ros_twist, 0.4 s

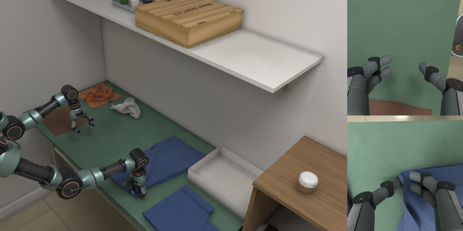R 590 -293 18, -1 7 -100, -10 99 7, 15, tips 0 -17 145, 12 15 147, -12 16 147. L 582 180 112, 15 -18 -97, -99 -8 -13, 47, tips 0 33 146, 12 -31 147, -12 -31 147. Base. Camera -13 -1192 1243, 55 61 -58, 76 -65 4

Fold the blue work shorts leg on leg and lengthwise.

right_twist: {linear: {x: -0.001, y: 0.008, z: -0.002}, angular: {x: 0.00, y: 0.00, z: 0.00}}
right_gripper: {position: 0.001}
right_thumb: {thumb_x: 0.000, thumb_y: 0.017, thumb_z: 0.000}
right_index: {index_x: 0.000, index_y: -0.009, index_z: 0.000}
right_middle: {middle_x: 0.000, middle_y: -0.011, middle_z: 0.001}
left_twist: {linear: {x: 0.000, y: 0.000, z: 0.000}, angular: {x: 0.00, y: 0.00, z: 0.00}}
left_gripper: {position: 0.048}
left_thumb: {thumb_x: 0.000, thumb_y: 0.000, thumb_z: 0.000}
left_index: {index_x: 0.000, index_y: 0.000, index_z: 0.000}
left_middle: {middle_x: 0.000, middle_y: 0.000, middle_z: 0.000}
cmd_vel: {linear: {x: 0.000, y: 0.000}, angular: {z: 0.000}}
